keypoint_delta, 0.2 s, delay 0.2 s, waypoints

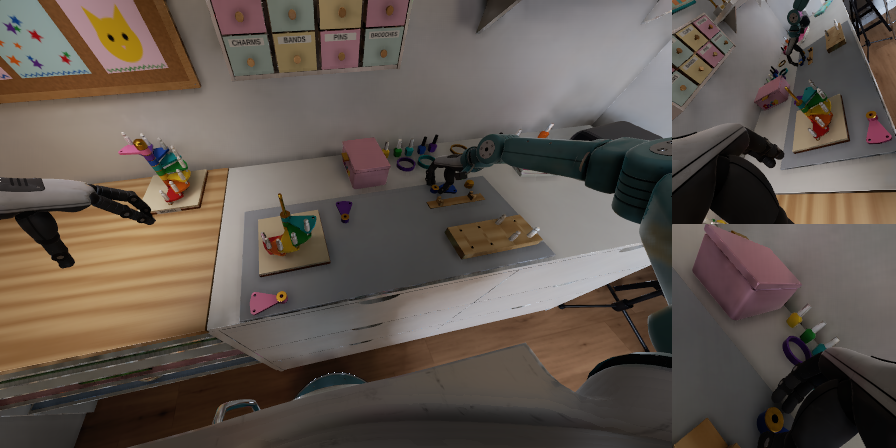R 325 504 553, 1 100 0, -38 0 92, 31, tips 15 24 124, 24 70 125, 6 70 125. L -371 307 212, 0 100 0, -68 0 -73, 96, tips 15 12 123, 21 -106 124, 4 -106 125. Base. Head -12 52. Camera 537, 0 79 62, 100 0 0

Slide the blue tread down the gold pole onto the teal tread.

R500508500502500496498500504t500500500i500500500m500500500 L500500500 B500500500 E505497
